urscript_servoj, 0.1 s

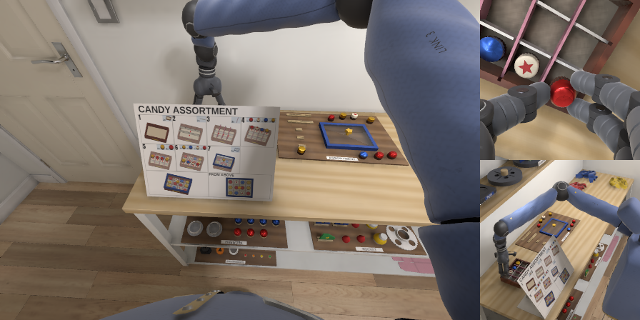R joints 109 -2 -110 75 -71 26 50, 805 218 74, -4 7 -100, -48 87 8, 17, tips 0 -20 176, 15 19 178, -15 19 178. Torso joints 520. Base. Camera 135 8 554, 66 8 -75, 11 -99 0
servoj([1.9014, -0.0341, -1.9210, 1.3156, -1.2366, 0.4620, 0.8728])
rq_move(226)
set_thumb([0.000, -0.020, 0.176])
set_index([0.015, 0.019, 0.178])
set_middle([-0.015, 0.019, 0.178])
set_torso([0.520])
set_base([0.000, 0.000, 0.0000])

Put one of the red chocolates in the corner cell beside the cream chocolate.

servoj([1.8980, -0.0322, -1.9217, 1.3188, -1.2346, 0.4578, 0.8741])
rq_move(251)
set_thumb([0.000, -0.013, 0.173])
set_index([0.015, 0.014, 0.176])
set_middle([-0.015, 0.012, 0.176])
set_base([0.000, 0.000, -0.0004])
